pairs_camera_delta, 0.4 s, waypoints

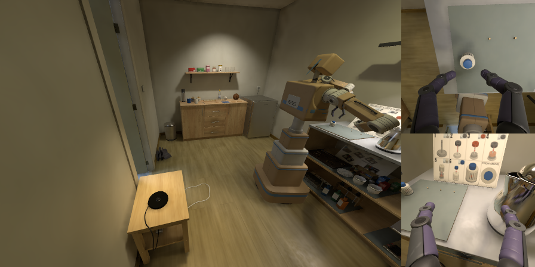R 1433 -35 1139, 85 18 49, 38 43 -82, 126, tips 0 -74 146, 0 74 146. L 1491 -190 1469, 0 90 44, 21 43 -88, 48, tips 0 33 146, 0 -32 147. Base. Camera 615, 0 -90 -44

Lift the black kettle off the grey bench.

R: position x=+28 y=+51 z=-103 rotation rx=-1.8 ry=+9.9 rz=+7.2 thumb thumb_x=+0 thumb_y=+0 thumb_z=+0 index index_x=+0 index_y=-1 index_z=+0 | L: position x=+0 y=+0 z=+0 thumb thumb_x=+0 thumb_y=+1 thumb_z=-1 index index_x=+0 index_y=+0 index_z=+0
